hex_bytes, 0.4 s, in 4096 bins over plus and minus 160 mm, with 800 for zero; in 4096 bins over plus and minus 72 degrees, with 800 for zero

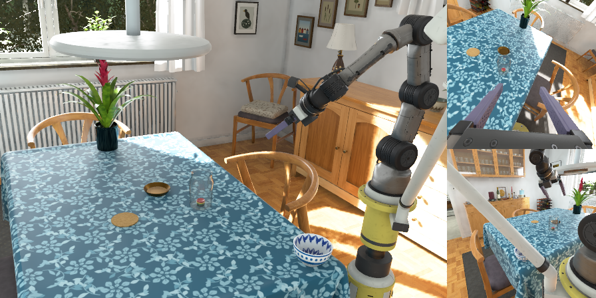R 186 389 1202, -47 68 55, 62 -19 76, 80. Camera 722, 2 36 93, 100 -5 0

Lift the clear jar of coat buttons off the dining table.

89077FAA197880D72B000
